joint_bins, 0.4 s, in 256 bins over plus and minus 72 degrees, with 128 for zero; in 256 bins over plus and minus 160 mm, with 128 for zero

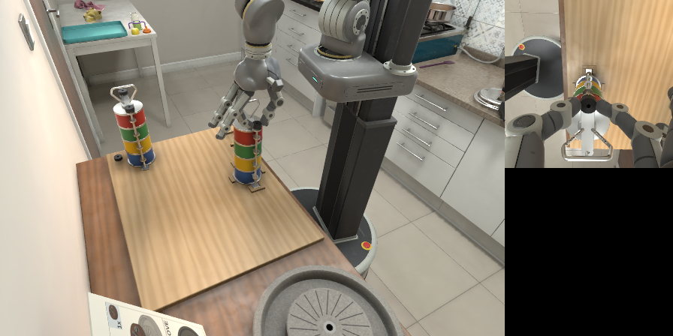R joints -24 10 11 131 -15 45 14, 378 216 256, 0 0 -100, 98 19 0, 20, tips 0 -23 175, 30 113 166, 0 20 177, -30 112 168. Torso joints 855. Base. Camera 569 918 701, -19 -74 -64, -97 24 1

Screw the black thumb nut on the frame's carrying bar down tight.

119 128 118 128 131 128 202 8 128 128 128 128 120 133 128 128 128 128 126 129 128 128 128 128
